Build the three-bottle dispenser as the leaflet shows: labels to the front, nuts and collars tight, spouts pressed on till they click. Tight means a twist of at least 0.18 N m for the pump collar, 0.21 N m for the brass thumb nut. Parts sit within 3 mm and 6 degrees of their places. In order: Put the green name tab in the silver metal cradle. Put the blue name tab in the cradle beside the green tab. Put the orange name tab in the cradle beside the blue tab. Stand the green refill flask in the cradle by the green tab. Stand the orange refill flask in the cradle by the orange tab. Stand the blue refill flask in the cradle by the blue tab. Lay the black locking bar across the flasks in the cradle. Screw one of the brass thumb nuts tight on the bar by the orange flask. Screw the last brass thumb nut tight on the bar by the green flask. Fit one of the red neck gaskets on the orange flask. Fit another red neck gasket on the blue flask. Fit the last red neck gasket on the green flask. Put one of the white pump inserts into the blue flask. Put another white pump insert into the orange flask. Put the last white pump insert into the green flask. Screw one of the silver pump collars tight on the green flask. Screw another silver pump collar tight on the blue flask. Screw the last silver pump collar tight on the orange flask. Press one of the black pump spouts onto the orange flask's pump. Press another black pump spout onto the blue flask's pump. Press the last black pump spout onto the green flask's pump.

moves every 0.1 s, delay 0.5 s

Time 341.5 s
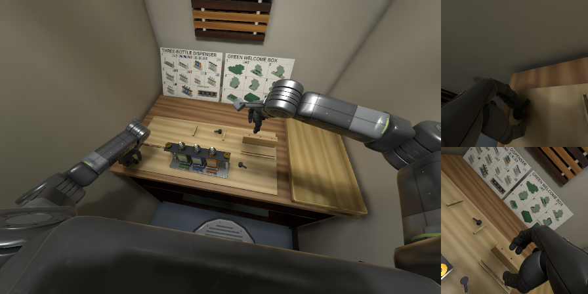C555 R533604346500600499495501600040t514519624i524574625m506574625r490540566l479539559e607563290 L391664341500600500593500536032t515477624i524430626m507430626r490459566l478461559e390599277

Lt500499499i500502499m500502499
Lt501493498i499503498m500503498r500500499
Lt501487496i499505498m499505497r500500497l501500497
Lt502484496i499506498m499506497
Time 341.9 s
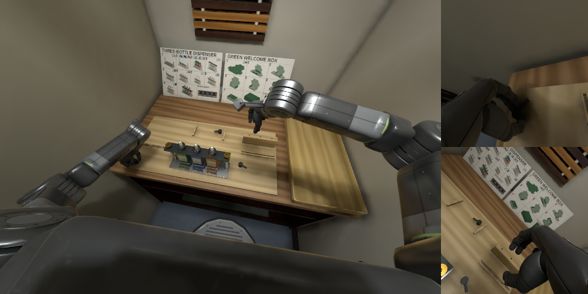C555 R533604346500600499495501600040t514519624i524574625m506574625r490540566l479539559e607563290 L391665341500600500593500536020t515472624i524437626m507438626r490459566l478461559e390599277

Li499507498r499500497
L501493499r499500497l500500498
L501483499500501501500t501487496m500506497l500500498
L505470499500505501500r500500497l501499498
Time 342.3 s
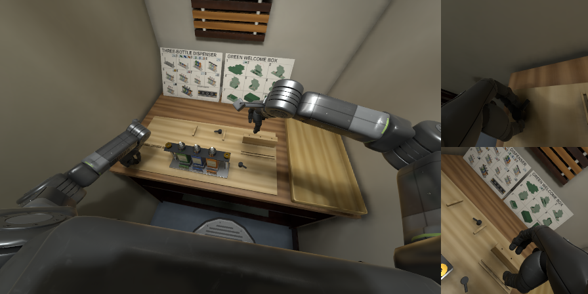C555 R533604346500600499495501600040t514519624i524574625m506574625r490540566l479539559e607563290 L391665341500600500593500536017t515472624i524439625m507440625r490459566l478461559e390599277

L512458499500513500500i498508498l501499498e485482497
L520454498500522500500m500506498r500499497l500499498e482478496
L527457497500530500500e482477495
L532464496499535500500r500499497l500499498
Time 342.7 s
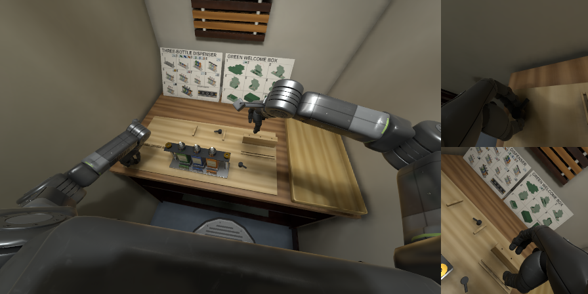C555 R533604346500600499495501600040t514519624i524574625m506574625r490540566l479539559e607563290 L391663341500600500594500535015t515470624i524439625m506440625r490459562l479461556e390598277

L534469497499538500500
L534475497500539500500
L534478497500540500500r500499499
L535481497500540500500
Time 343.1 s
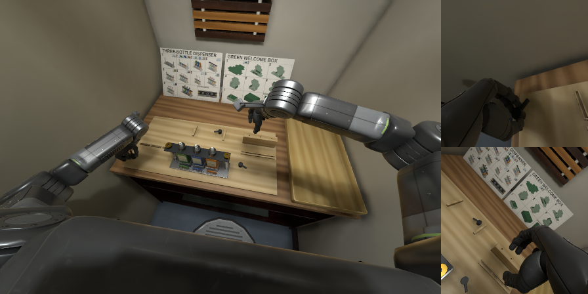C555 R533604346500600499495501600040t514519624i524574625m506574625r490540566l479539559e607564290 L397647341499600501599500514016t515470624i524439626m506440625r490459559l479459553e383591275

L536482497500541499500
L536483497500540499500
L536483497500541500500
L536483497500541500500
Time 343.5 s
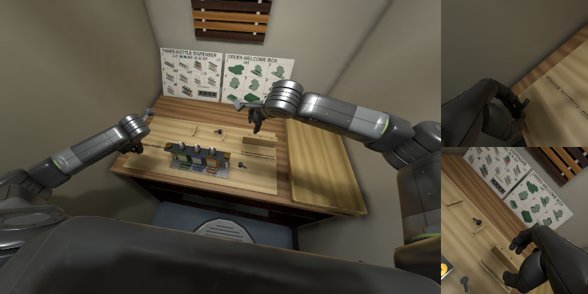C555 R533604346500600499495501600040t514519624i524574625m506574625r490540566l479539559e607564290 L410636340499600500592501460016t515470624i524439626m506440625r490458556l478459551e378583273

L536483497500541499500
L536483497500541499500
L536483498500541499500
L537483498500541499500
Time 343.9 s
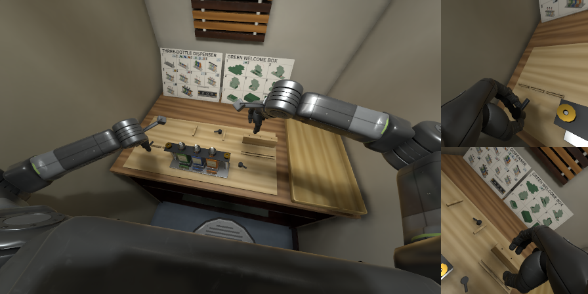C555 R533604346500600499495501600040t514519624i524574625m506574625r490540566l479539559e607564290 L425629339499600500555501416016t515470624i524439626m506440625r490458556l478459551e374577271

L536483498500541499500e503494510
L536483498500540499500
L536482498500541499500
L536483498499541500500
